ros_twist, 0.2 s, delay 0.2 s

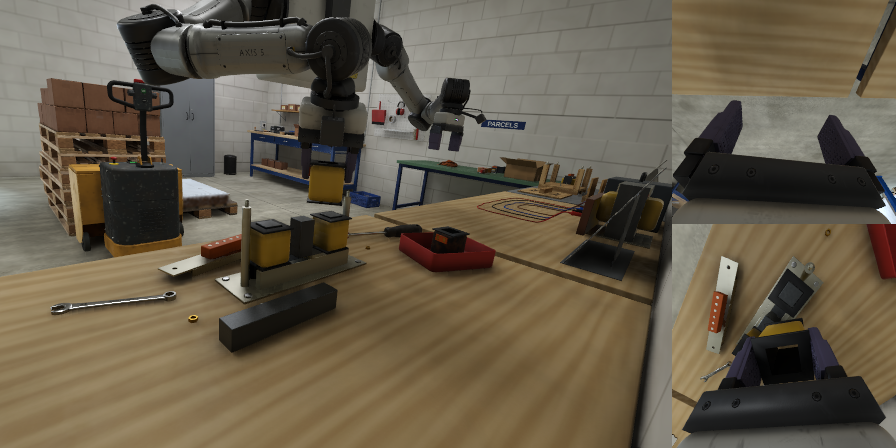R 517 -272 187, -26 17 -95, 55 83 0, 56. L 249 374 228, 0 0 -100, 0 -100 0, 94. Base. Camera 962 -583 252, -77 58 -27, 58 81 10

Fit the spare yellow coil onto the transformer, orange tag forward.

right_twist: {linear: {x: -0.046, y: -0.030, z: -0.039}, angular: {x: 0.01, y: 0.01, z: -1.26}}
right_gripper: {position: 0.046}
left_twist: {linear: {x: 0.000, y: 0.000, z: 0.000}, angular: {x: 0.00, y: 0.00, z: 0.00}}
left_gripper: {position: 0.094}
cmd_vel: {linear: {x: 0.000, y: 0.000}, angular: {z: 0.00}}
